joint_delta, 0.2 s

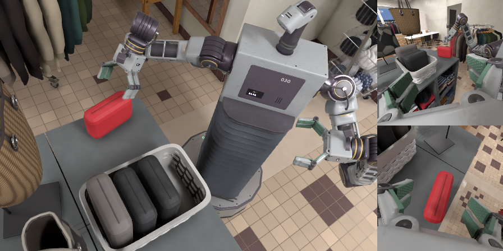R joints -20 63 70 135 -107 115 37, 355 -542 1221, 53 -25 -81, -45 -89 -1, 112. L joints 45 31 -9 124 -73 80 -3, 426 57 1312, 1 -97 -26, -97 -7 22, 112. Torso joints 348. Camera 969 -246 2015, -57 -2 -82, -24 96 15

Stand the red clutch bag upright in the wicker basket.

R434484527514479481514500 L502500500499500500501500 T498
